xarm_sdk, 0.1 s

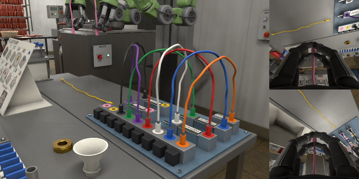R 600 -96 325, 28 20 -94, -58 82 0, 0, tips 18 -3 145, 18 5 145, -18 10 146, -18 -9 146. L 581 84 324, 31 -13 -94, 41 91 0, 0, tips 18 1 146, 18 -7 147, -18 -11 146, -18 8 146. Base. Camera 1248 896 355, -70 -65 -29, -68 73 0
right.set_servo_cartesian([599.7, -95.6, 325.4, -179.9, 19.9, -144.6])
right.set_gripper_position(0)
right.move_thumb(18.4, -3.4, 144.6)
right.move_index(18.4, 5.1, 145.2)
right.move_middle(-18.4, 10.1, 146.4)
right.move_ring(-18.4, -9.1, 146.2)
left.set_servo_cartesian([581.0, 84.2, 324.0, 179.7, 19.8, 155.9])
left.set_gripper_position(0)
left.move_thumb(18.4, 1.0, 145.6)
left.move_index(18.4, -7.2, 147.4)
left.move_middle(-18.4, -11.3, 146.2)
left.move_ring(-18.4, 7.8, 146.5)
base.move(0.0, 0.0, 0.0)

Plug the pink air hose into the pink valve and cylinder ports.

right.set_servo_cartesian([599.9, -95.5, 324.6, -179.9, 19.9, -144.5])
right.move_thumb(18.4, 33.4, 113.6)
right.move_index(18.4, -44.4, 94.7)
right.move_middle(-18.4, -42.6, 94.6)
right.move_ring(-18.4, 43.6, 94.3)
left.set_servo_cartesian([581.2, 85.6, 323.1, 179.7, 19.8, 155.8])
left.move_thumb(18.4, -38.0, 111.6)
left.move_index(18.4, 47.2, 90.9)
left.move_middle(-18.4, 41.6, 95.8)
left.move_ring(-18.4, -44.1, 93.6)
